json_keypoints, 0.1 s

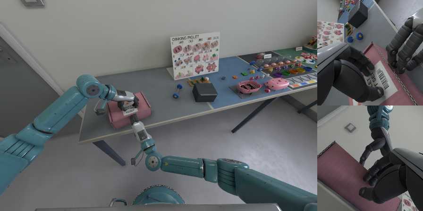R 476 124 806, 81 40 -42, 38 19 91, 14, tips 15 32 124, 21 60 125, 4 61 125. L 530 147 849, 13 6 -99, -44 90 -1, 39, tips 15 -21 124, 21 -79 126, 4 -72 126. Base. Camera 175 -1 1283, 65 -1 -76, -2 -100 0
{"right": {"points": [377.9, 76.2, 857.0, 469.2, 120.8, 791.0, 482.1, 127.2, 822.0], "thumb": [14.7, 31.8, 124.2], "index": [20.8, 60.5, 125.1], "middle": [3.7, 61.4, 124.9]}, "left": {"points": [514.7, 140.1, 967.4, 517.4, 173.3, 848.4, 543.6, 120.4, 848.9], "thumb": [14.9, -21.4, 124.2], "index": [21.0, -78.6, 126.0], "middle": [4.2, -72.4, 125.6]}, "base": [0.0, 0.0, 0.000]}

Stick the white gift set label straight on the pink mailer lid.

{"right": {"points": [379.4, 76.4, 856.6, 470.5, 120.6, 789.8, 483.9, 127.3, 821.9], "thumb": [14.7, 31.6, 124.3], "index": [21.8, 63.5, 126.1], "middle": [3.6, 61.5, 124.9]}, "left": {"points": [502.9, 133.3, 961.5, 504.6, 166.9, 842.8, 529.8, 115.5, 842.4], "thumb": [15.0, -21.3, 124.2], "index": [22.7, -75.3, 126.1], "middle": [3.7, -72.4, 125.4]}, "base": [0.1, -0.2, 0.000]}
